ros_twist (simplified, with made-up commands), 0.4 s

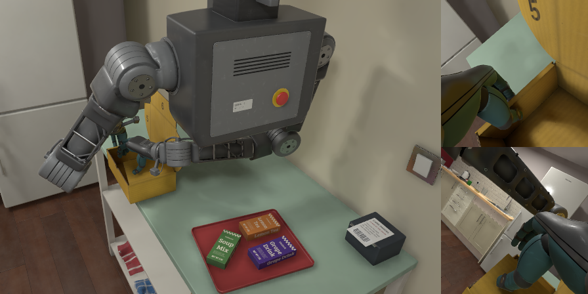R 299 212 141, 50 27 -82, 72 39 57, 57, tips 19 8 125, 21 79 125, 4 80 125, -13 80 122. L 499 171 52, -14 -6 -99, -96 24 12, 3, tips 16 -39 123, 19 -59 124, 6 -56 125, -12 -54 121. Base. Camera -738 481 865, 73 -43 -53, -48 -87 5

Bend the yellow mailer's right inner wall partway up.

right_twist: {linear: {x: -0.003, y: 0.000, z: -0.006}, angular: {x: 0.00, y: 0.00, z: 0.00}}
right_gripper: {position: 0.047}
right_thumb: {thumb_x: -0.006, thumb_y: 0.008, thumb_z: -0.002}
right_index: {index_x: 0.000, index_y: 0.002, index_z: 0.003}
right_middle: {middle_x: 0.000, middle_y: 0.000, middle_z: 0.000}
right_ring: {ring_x: 0.000, ring_y: 0.000, ring_z: 0.000}
left_twist: {linear: {x: 0.000, y: 0.000, z: 0.000}, angular: {x: 0.00, y: 0.00, z: 0.00}}
left_gripper: {position: 0.000}
left_thumb: {thumb_x: 0.000, thumb_y: 0.000, thumb_z: 0.000}
left_index: {index_x: 0.000, index_y: 0.000, index_z: 0.000}
left_middle: {middle_x: 0.000, middle_y: 0.000, middle_z: 0.000}
left_ring: {ring_x: 0.000, ring_y: 0.000, ring_z: 0.000}
cmd_vel: {linear: {x: 0.000, y: 0.000}, angular: {z: 0.000}}
